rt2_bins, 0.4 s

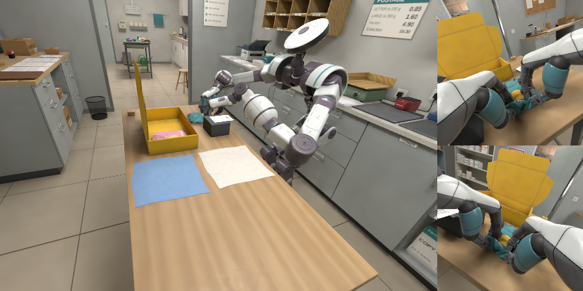R 686 -125 25, 14 30 -94, 97 14 18, 1, tips 24 50 150, 31 72 154, 6 72 153. L 692 -53 24, 14 -30 -95, -97 13 -18, 5, tips 23 -49 150, 30 -74 153, 6 -74 153. Base. Camera 1143 1017 525, -37 -77 -52, -92 39 7

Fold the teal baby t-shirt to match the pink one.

0 130 128 128 128 128 128 255 128 129 128 128 127 127 128 127 128 130 128 127 128 128 128 254 128 126 128 128 129 128 128 129 128 128 128 128
